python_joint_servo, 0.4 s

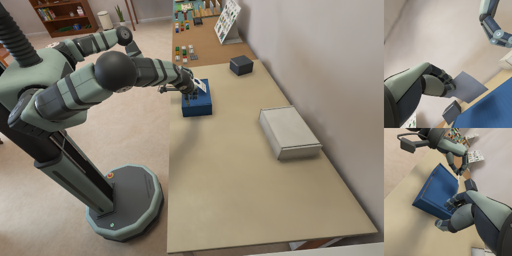R joints 118 21 42 92 15 -12 -64, 562 -49 920, 0 0 -100, 58 81 0, 36, tips 13 15 104, 18 64 105, 3 64 105, -10 65 102. L joints 95 22 22 95 -76 55 -95, 623 104 942, 81 -26 -53, -52 10 -85, 0, tips 13 -36 104, 18 -44 104, 3 -45 104, -10 -42 102. Torso joints 714. Base. Camera 390 -725 1462, 16 67 -72, 94 -33 -9
right.servo_j([2.061, 0.359, 0.735, 1.597, 0.266, -0.207, -1.117])
right.gripper.move(0.036)
right.move_thumb(0.013, 0.015, 0.104)
right.move_index(0.018, 0.064, 0.105)
right.move_middle(0.003, 0.064, 0.105)
right.move_ring(-0.010, 0.065, 0.102)
left.servo_j([1.660, 0.377, 0.380, 1.666, -1.330, 0.956, -1.660])
left.gripper.move(0.000)
left.move_thumb(0.013, -0.036, 0.104)
left.move_index(0.018, -0.044, 0.104)
left.move_middle(0.003, -0.045, 0.104)
left.move_ring(-0.010, -0.042, 0.102)
torso.move(0.714)
base.move(0.000, 0.000, 0.000)

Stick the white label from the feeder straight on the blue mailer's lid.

right.move_thumb(0.013, 0.016, 0.104)
right.move_middle(0.004, 0.063, 0.106)
right.move_ring(-0.010, 0.064, 0.102)
left.servo_j([1.575, 0.416, 0.459, 1.639, -1.343, 0.915, -1.724])
left.move_thumb(0.013, -0.041, 0.102)
left.move_index(0.017, -0.040, 0.103)
left.move_middle(0.004, -0.042, 0.103)
left.move_ring(-0.010, -0.042, 0.101)
